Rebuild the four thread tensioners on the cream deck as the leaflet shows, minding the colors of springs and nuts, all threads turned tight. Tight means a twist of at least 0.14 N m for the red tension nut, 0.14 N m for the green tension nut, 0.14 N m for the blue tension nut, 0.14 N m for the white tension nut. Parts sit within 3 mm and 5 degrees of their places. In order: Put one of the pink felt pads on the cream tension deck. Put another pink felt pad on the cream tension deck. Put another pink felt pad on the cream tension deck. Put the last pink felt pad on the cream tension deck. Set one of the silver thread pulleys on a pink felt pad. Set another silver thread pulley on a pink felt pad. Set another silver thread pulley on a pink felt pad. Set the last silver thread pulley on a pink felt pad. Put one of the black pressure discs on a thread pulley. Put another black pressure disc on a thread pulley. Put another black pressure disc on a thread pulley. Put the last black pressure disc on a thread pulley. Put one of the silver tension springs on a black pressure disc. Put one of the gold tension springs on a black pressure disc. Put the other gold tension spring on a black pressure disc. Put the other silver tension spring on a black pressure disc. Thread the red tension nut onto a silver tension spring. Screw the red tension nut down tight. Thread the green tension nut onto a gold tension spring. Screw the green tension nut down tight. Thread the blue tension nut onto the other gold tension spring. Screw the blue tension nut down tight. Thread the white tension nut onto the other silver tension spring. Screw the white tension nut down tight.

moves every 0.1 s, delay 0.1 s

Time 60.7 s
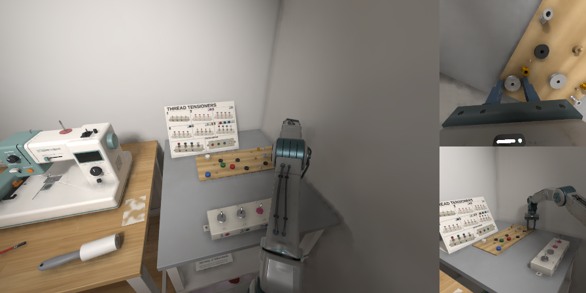C535 R586659435500600500426500568042e552582356

R500499500500500500460
R500500500500500500460
R500500500500500500469
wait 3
R500489500
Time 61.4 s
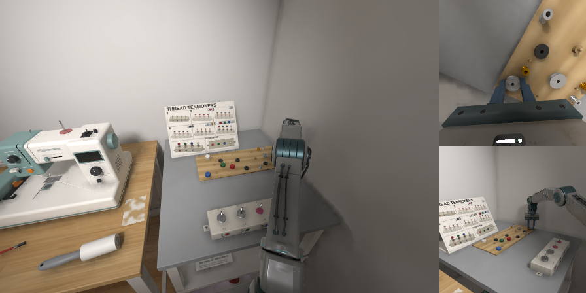C535 R586659435500600500426500568031e552582356

R500478499
R498471494
R493472487500499500500
R486472476
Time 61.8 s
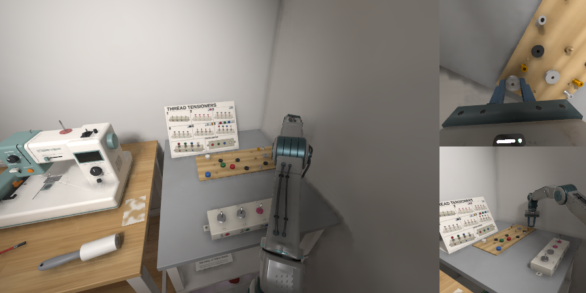C535 R585651433500600500426500568031e550575352

R479474465500499500500
R475477457500499500500
R474480455499498500500
R475482454499498500500
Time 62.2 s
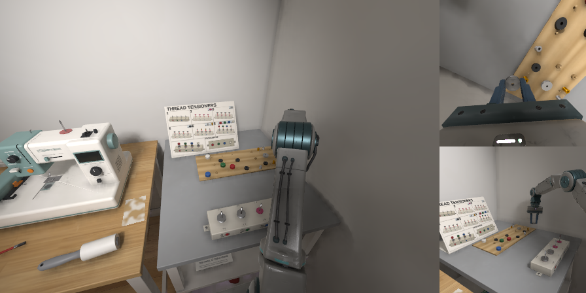C535 R577641419500600501425499567031e542555339

R474483454499498500500
R474483454
R473485454499499500500
R474489453499498500500
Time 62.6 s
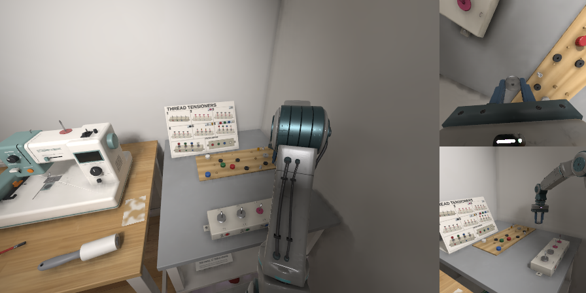C535 R566634400500600501424500565031e535541321

R473493452
R473496452500499500500
R473498452499499500500
R473498452499498500500
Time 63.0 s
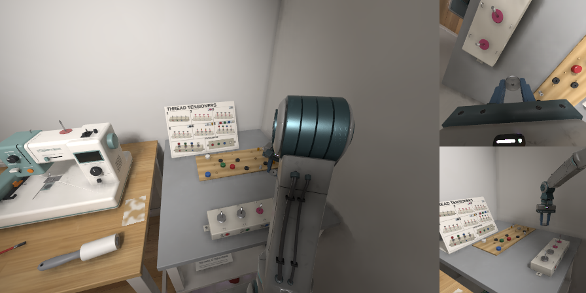C535 R555631381500600501423500563031e530532303

R473499453
R474501453500498500500
R476504456
R481510466499499500500
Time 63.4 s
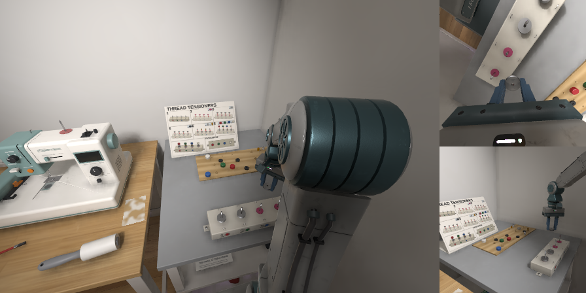C535 R544631361500600501421500561031e528528284

R487513477
R493510489
R498504496
hold
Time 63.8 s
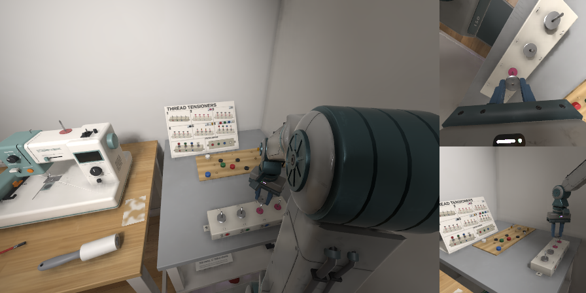C535 R539635353500600500421500561031e527527281

hold
hold
hold
hold
R500506500
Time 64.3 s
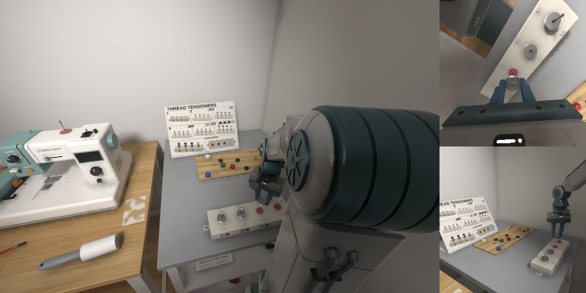C535 R539635353500600500421500561031e527527281

R500511500
R500512500
R500509500
hold
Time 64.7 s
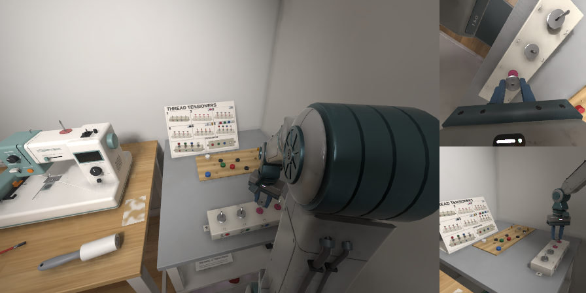C535 R539640353500600500421500561031e527528284

hold
hold
R500512500
R500524500
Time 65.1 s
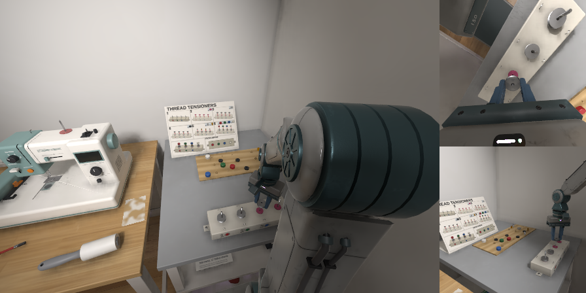C535 R539641353500600500421500561031e527528285

R500526501
R500519500
R500510500
R500504500500500500511
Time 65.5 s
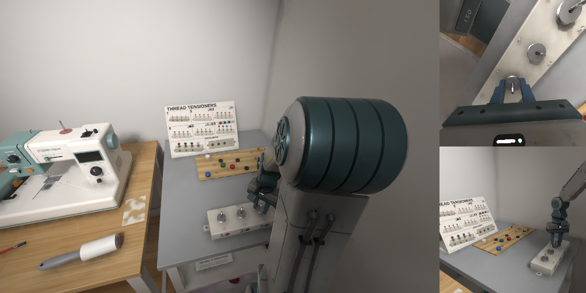C535 R539650353500600500421500561031e527529292

hold
hold
hold
hold
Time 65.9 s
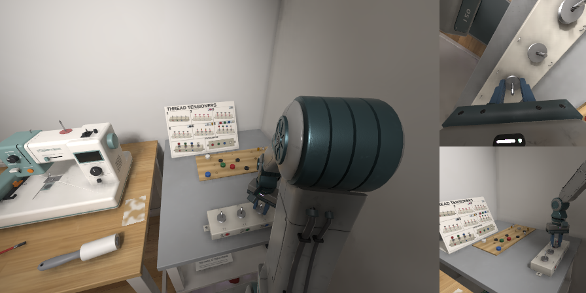C535 R539650353500600500421500561031e527529292

hold
hold
hold
R500482500
R500465501
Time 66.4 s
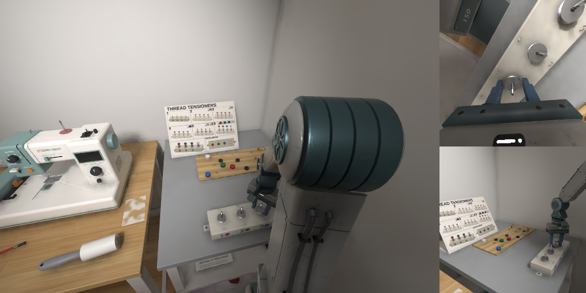C535 R539650353500600500421500561042e527529292

R502460506501499500500
R505469515500497500500
R509480532500493500500
R513489545501489500500
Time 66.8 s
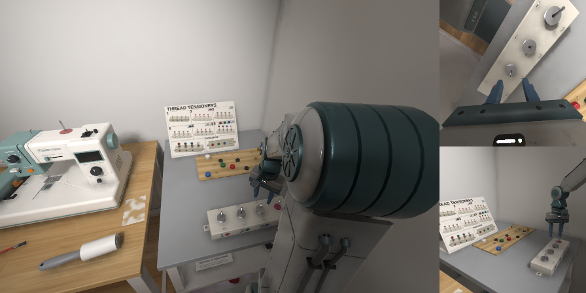C535 R541634360500600500418500557042e527528287

R515495554501487499500
R517498557501486499500
R517499558502486499500
R517500557502485500500
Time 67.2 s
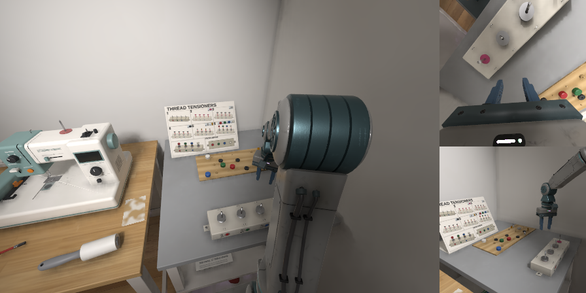C535 R548633382501600502408500540042e529533305

R516500557502485500500
R516501557502485500500
R516506557503486499500
R516510556503486500500
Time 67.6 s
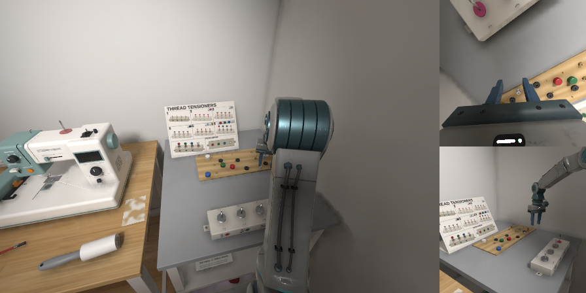C535 R555634405501600504402500520042e533542324

R516514556502486500500
R517515556502485500500
R516516555503485500500
R516516554503486500500
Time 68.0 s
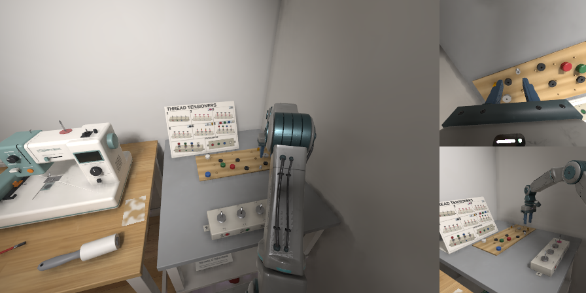C535 R562639428500600506400500499042e540558342

R516517552503486500500
R515519550502487500500
R512521540502490500500
R508523529502494500500
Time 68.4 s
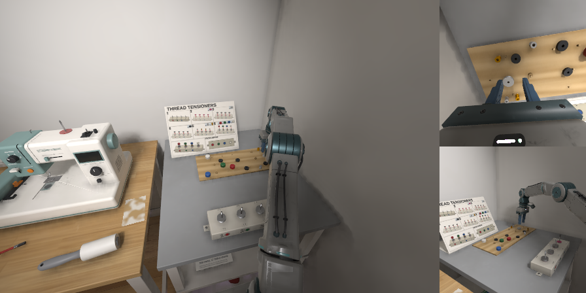C535 R567647447498600507402500481042e546583357

R505516516501497500500
hold
hold
hold
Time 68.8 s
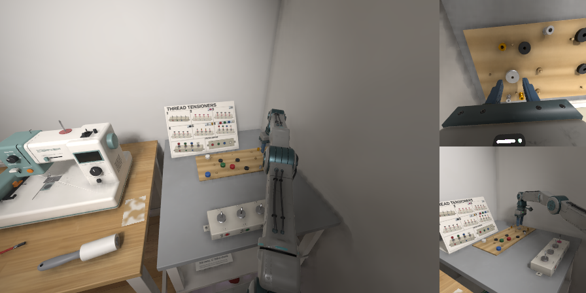C535 R569652451498600508402500478042e548594361

R500500500
hold
hold
R500509500
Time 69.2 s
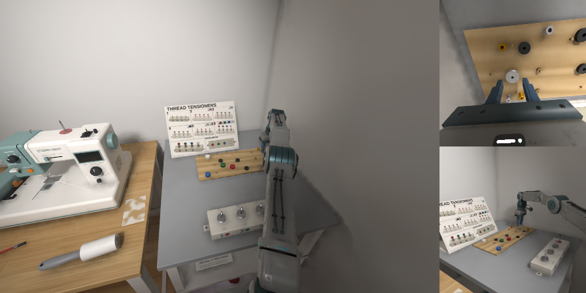C535 R569651451498600508402500478042e548593361

R500517500
R500520500
R500515500
R500508500
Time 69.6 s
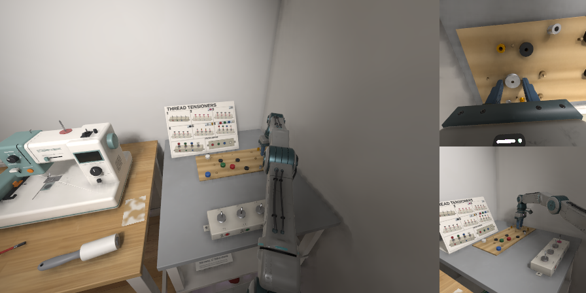C535 R569658451498600508402500478042e548594361

R500503500
hold
R500500500500500500460
R500500500500500500460
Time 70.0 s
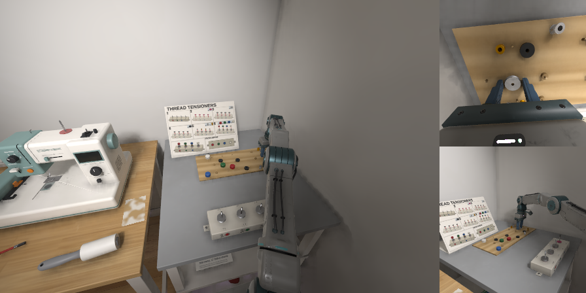C535 R569659451498600508402500478040e548594362

R500500500500500500469
hold
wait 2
R500489500
R500478499
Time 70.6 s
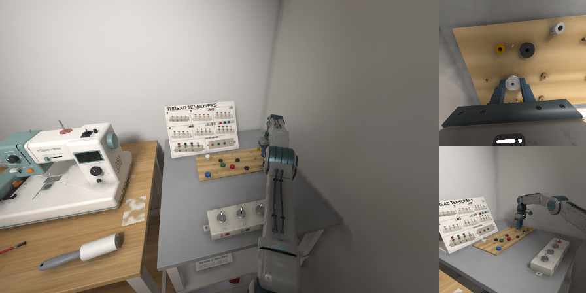C535 R569659452498600508402500478031e548594362

R499471494
R498471486
R497472473
R496475460
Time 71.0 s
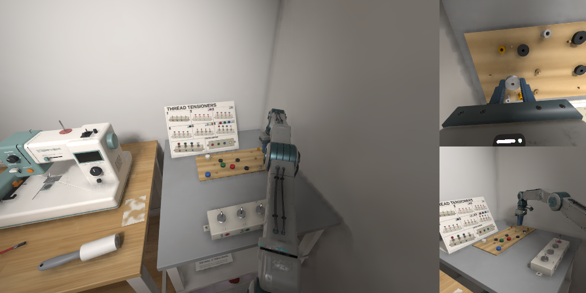C535 R568648448498600508402500478031e547580356

R494478451
R493480448
R493482448
R494482447
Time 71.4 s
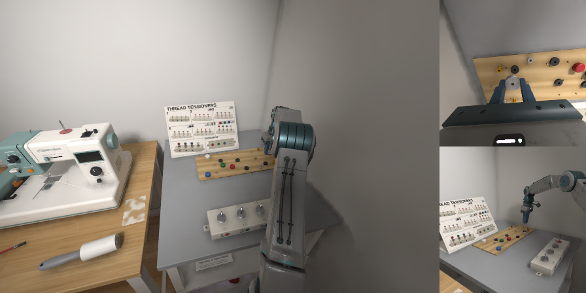C535 R566639428498600509402500479031e544555339

R494483447
R495485447499500499500
R495490446
R494494445
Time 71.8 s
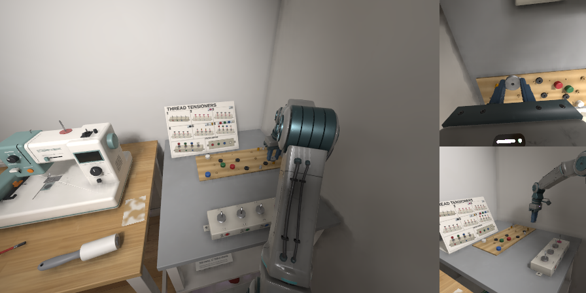C535 R564632407499600509402501479031e540541320

R494497444
R494498445
R495498445
R495498445
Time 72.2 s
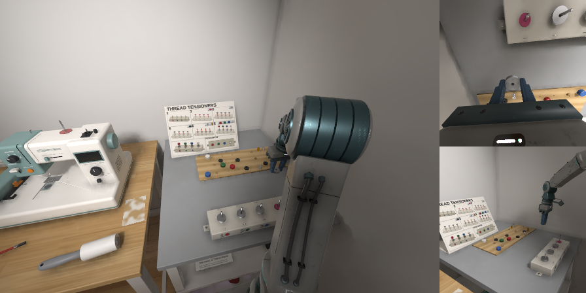C535 R561631384498600509402500479031e535532302

R495501446
R495504450
R496509460
R497513472
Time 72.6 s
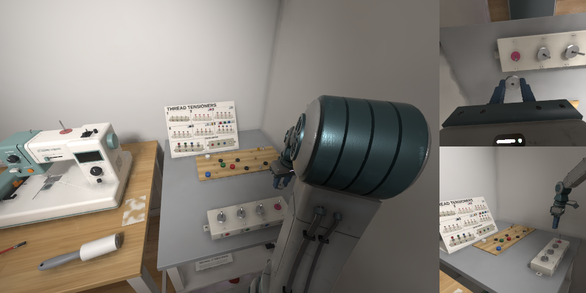C535 R559631365498600509402500479031e532529289

R499511485
hold
hold
hold
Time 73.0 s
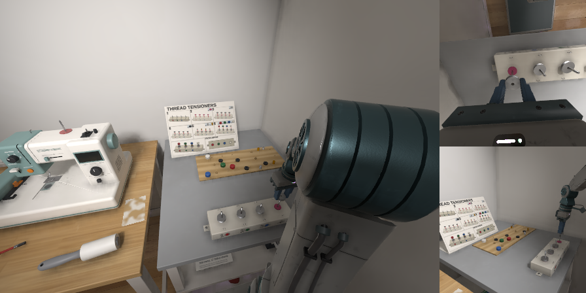C535 R558635357498600509402500479031e530528285

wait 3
R500505500
R500511500
R500512500
R500509500
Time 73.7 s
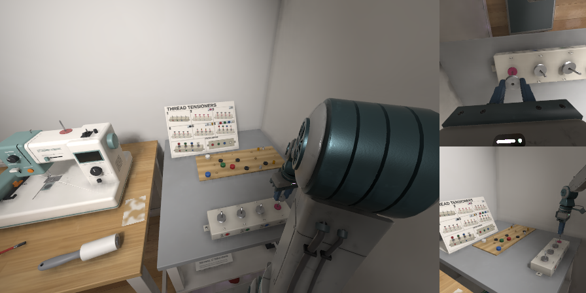C535 R558638357498600508402500479031e531528287

R500505500
hold
hold
hold
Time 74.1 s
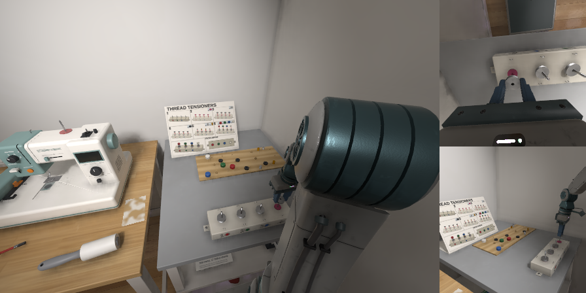C535 R558640357498600508402500479031e531528288

R500512500
R500523500
R500526500
R500519500
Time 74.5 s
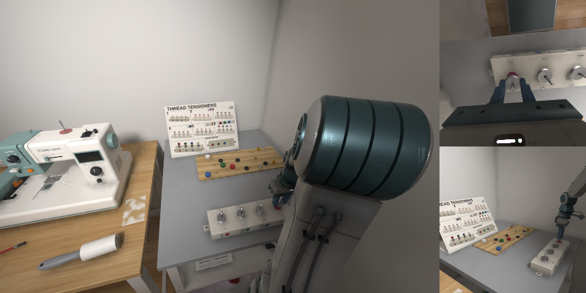C535 R558646357498600508402500479031e533529291

R500510500
R500504500500500500511
hold
hold
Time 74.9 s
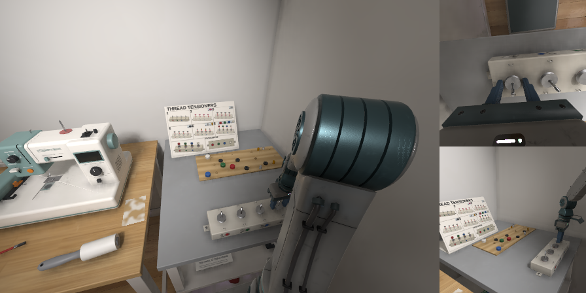C535 R558650357498600508402500479042e534530294

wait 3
R500482500
R500466501
R498460504
R496467511500502500492
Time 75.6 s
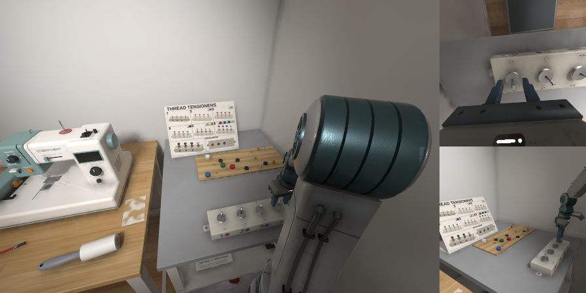C535 R558641358498600508402500479042e531528288

R492478526499506500500
R487486540499511500500
R483494550498514500500
R482498552498515500500
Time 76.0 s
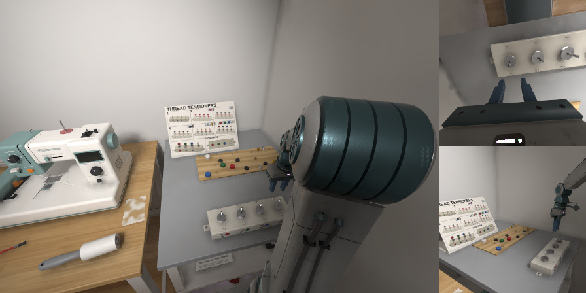C535 R554632370499600508401500489034e532530295

R482501552498516500500
R483503552498516500500
R483508551498516500500e503519545
R484514550499515501500e502522546
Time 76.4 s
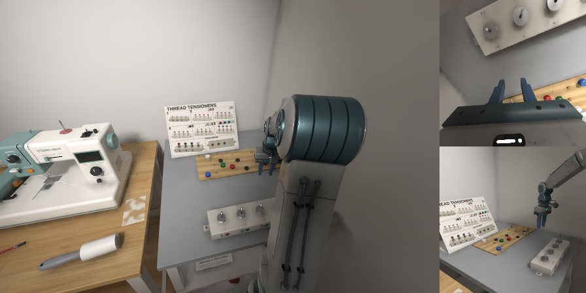C535 R547633391501600504401501512034e532536313

R484519549499516501500
R483522548499516501500
R483525546499515501500
R486526543499514501500
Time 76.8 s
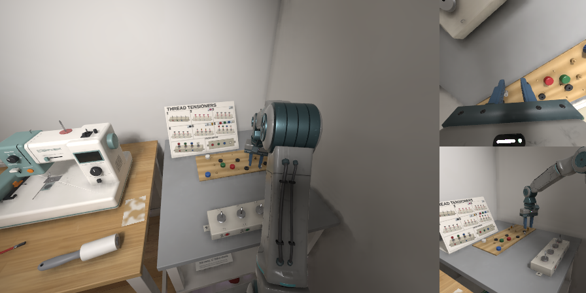C535 R541641411501600501406500534034e531548333

R490526533499511500500
R493524522500507500500
R497515510
R499506503
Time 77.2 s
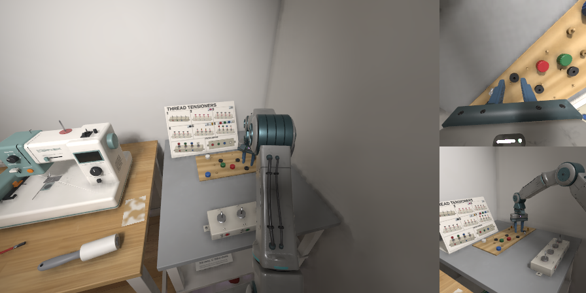C535 R537651423500600500411501546034e529558343

hold
hold
hold
hold
hold
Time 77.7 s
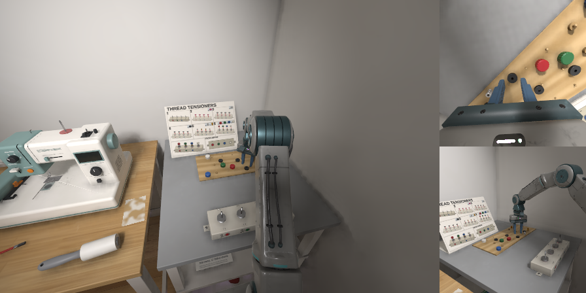C535 R537652424500600500411500546034e529557343

R500508500
R501517500
R501520500
R500515500
R500508499
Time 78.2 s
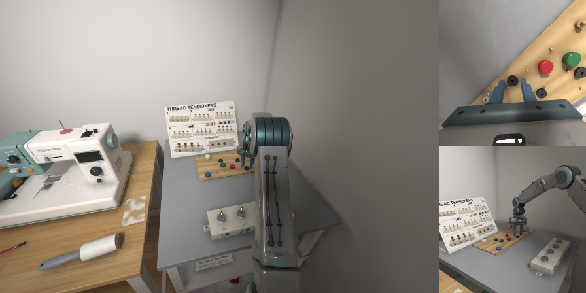C535 R537658424500600500411500546034e529560345

hold
hold
hold
R500500500500500500466
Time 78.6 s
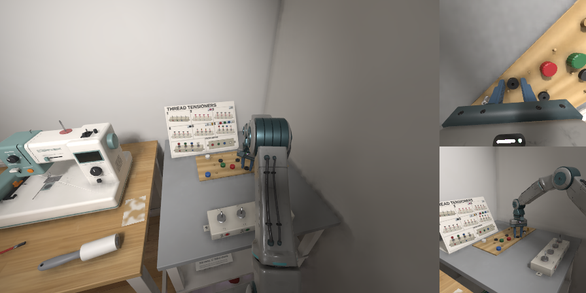C535 R537659423500600500411500546034e529560345

hold
hold
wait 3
R500489500
R499478499
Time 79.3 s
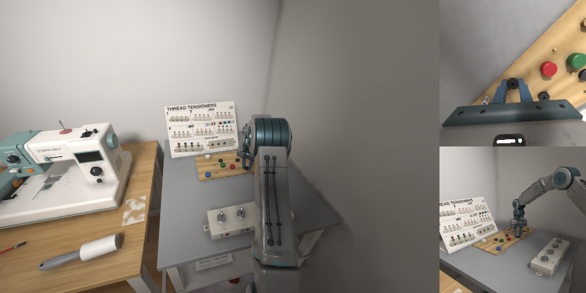C535 R537659423500600500411500546024e529560345

R497470494
R494470486
R488472473
R482475460
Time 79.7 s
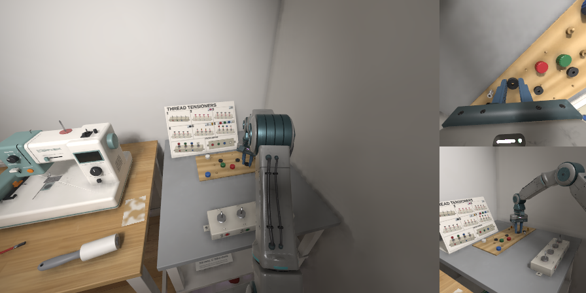C535 R535647420500600501411500546024e528552337

R479479453
R479481450
R479482450
R478483449
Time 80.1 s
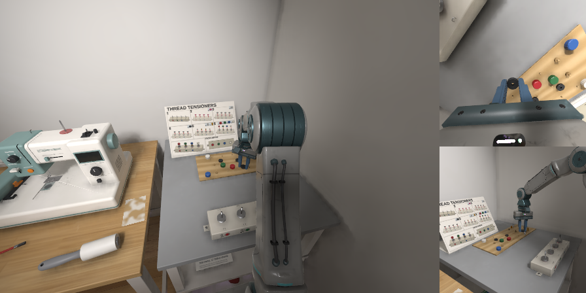C535 R527639401500600501411500546024e524539319

R477486449
R477489449
R478492449
R477495448
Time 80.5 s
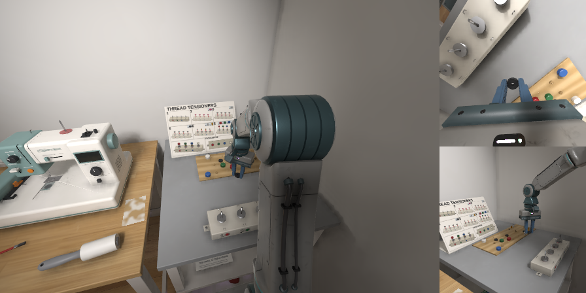C535 R517633380500600501411499546024e523531300

R477496447
R477497448
R478498449499500500500
R479502452
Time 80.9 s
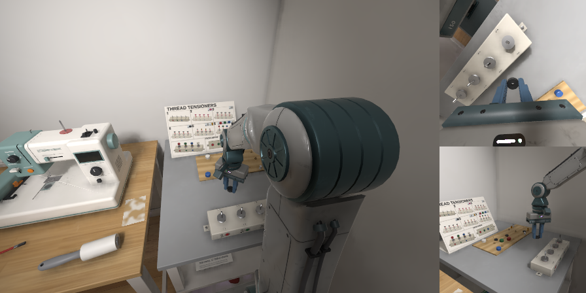C535 R509632362500600501411499546024e523528287

R484508462
R489512475
R494510488
hold
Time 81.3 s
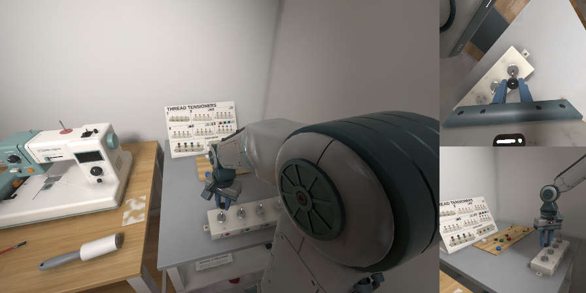C535 R501635345500600500411500546024e524527276

hold
hold
hold
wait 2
R500505500
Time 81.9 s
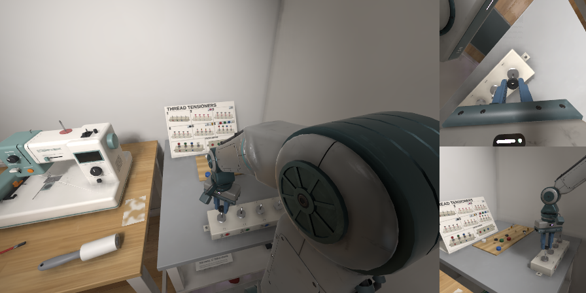C535 R501636345500600500411500546024e524527276

R500511500
R500512500
R500509500
R500505500
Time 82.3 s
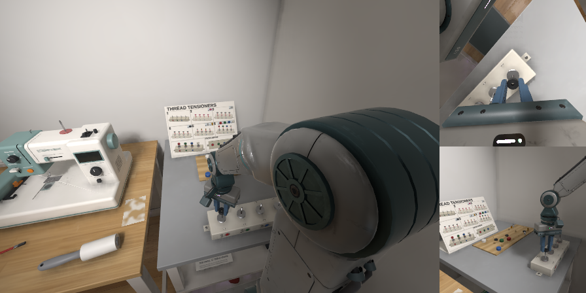C535 R501640345500600500411500546024e524527279

hold
hold
hold
R500510500
R500519500
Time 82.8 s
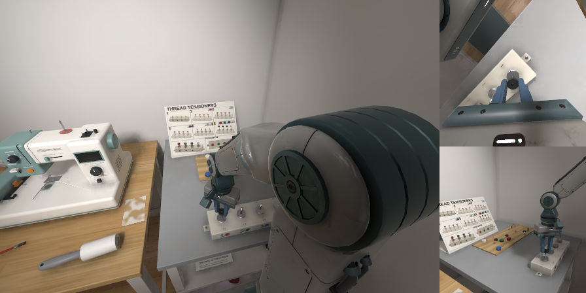C535 R501640345500600500411500546024e523527280

R500520500
R500514500
R500507499
R500503500500500500510
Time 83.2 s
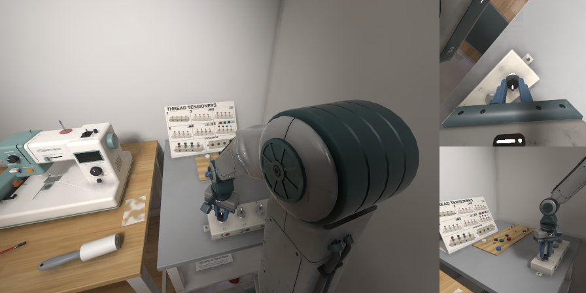C535 R501648345500600500411500546024e522528285

hold
hold
hold
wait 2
R500483500
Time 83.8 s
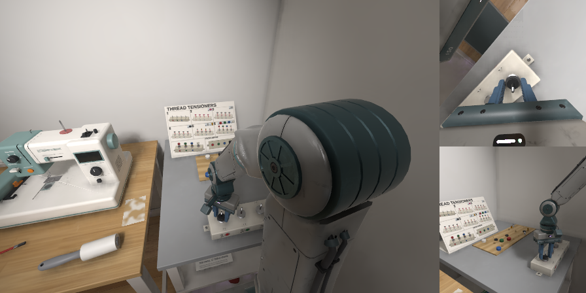C535 R501648345500600500411500546034e522528285

R501468501
R502464508
R505473518
R508483534
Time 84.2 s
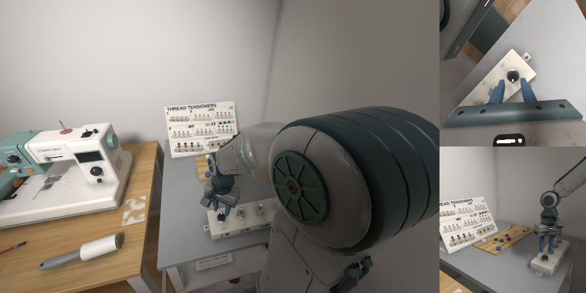C535 R501637347500600500411500546034e524527279

R511491546
R513496554
R514499556
R514499556
